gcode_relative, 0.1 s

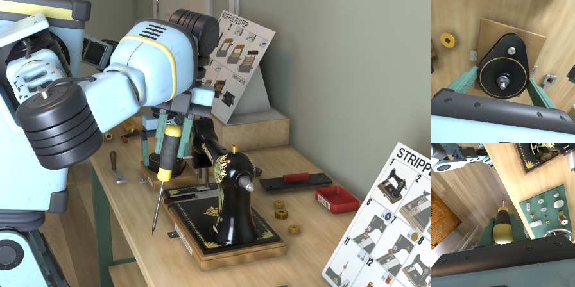R 216 -419 287, -22 -1 -97, 94 -26 -22, 29. L 341 109 51, 0 1 -100, -100 -2 0, 100. Base. Camera -50 -1450 696, 30 89 -35, 95 -32 0

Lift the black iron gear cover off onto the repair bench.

T1 G91 G1 X0.0 Y0.0 Z0.0 A0.0 B0.0 C0.0 S0.0
T2 G91 G1 X0.0 Y0.0 Z2.0 A0.0 B0.0 C0.0 S89.7
